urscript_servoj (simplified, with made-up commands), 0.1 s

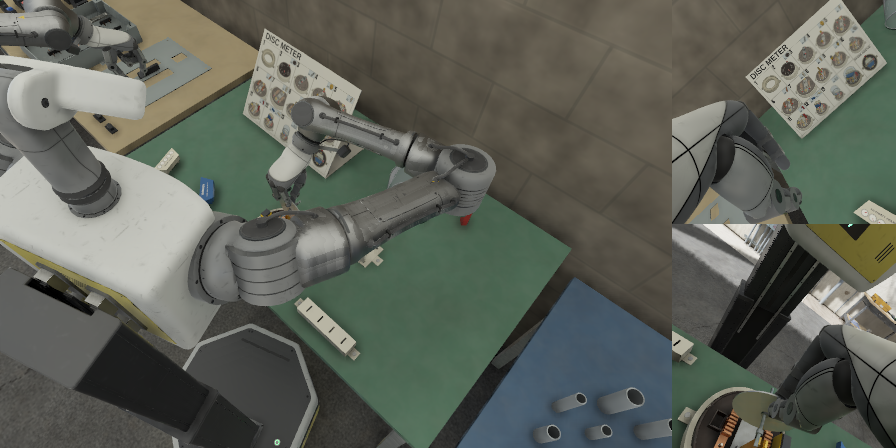R joints 67 52 -68 127 120 -76 -75, 381 -91 211, -8 5 -100, -91 39 9, 0, tips 17 42 135, 18 54 135, 7 49 68, -12 46 60. L joints 68 107 -78 127 93 -34 7, 526 440 314, 0 0 -100, -87 50 0, 12, tips 15 -31 134, 16 -71 135, 7 -47 80, -11 -43 71. Torso joints 870. Base. Camera -122 -430 1044, 49 21 -84, 40 -92 1
right: servoj([1.1609, 0.9040, -1.1894, 2.2109, 2.0919, -1.3287, -1.3120])
right: rq_move(255)
right: set_thumb([0.017, 0.042, 0.135])
right: set_index([0.018, 0.054, 0.135])
right: set_middle([0.007, 0.049, 0.068])
right: set_ring([-0.012, 0.046, 0.060])
left: servoj([1.1782, 1.8729, -1.3699, 2.2163, 1.6299, -0.5977, 0.1154])
left: rq_move(226)
left: set_thumb([0.015, -0.031, 0.134])
left: set_index([0.016, -0.071, 0.135])
left: set_middle([0.007, -0.047, 0.080])
left: set_ring([-0.011, -0.043, 0.071])
set_torso([0.870])
set_base([0.000, 0.000, 0.0000])

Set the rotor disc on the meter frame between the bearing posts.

right: servoj([1.1574, 0.8541, -1.2032, 2.2110, 2.0496, -1.2976, -1.2698])
right: set_thumb([0.019, 0.054, 0.130])
right: set_index([0.019, 0.047, 0.132])
right: set_middle([0.007, 0.048, 0.069])
right: set_ring([-0.011, 0.046, 0.060])
left: set_thumb([0.015, -0.032, 0.134])
